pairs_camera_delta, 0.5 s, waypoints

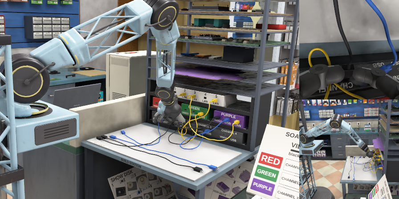R 119 119 1823, 18 63 76, -81 -35 47, 12, tips 0 -19 159, 30 94 177, 0 16 162, -30 95 176. Base. Camera 579, 3 -97 -23

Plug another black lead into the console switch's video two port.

position x=+5 y=-1 z=+5 rotation rx=-0.2 ry=+0.2 rz=+0.1 grip=-12 thumb thumb_x=+0 thumb_y=+11 thumb_z=-6 index index_x=+0 index_y=+0 index_z=-1 middle middle_x=+0 middle_y=-17 middle_z=-10 ring ring_x=+0 ring_y=+0 ring_z=+0 | base forward=+0 left=+0 turn_left=+0.0
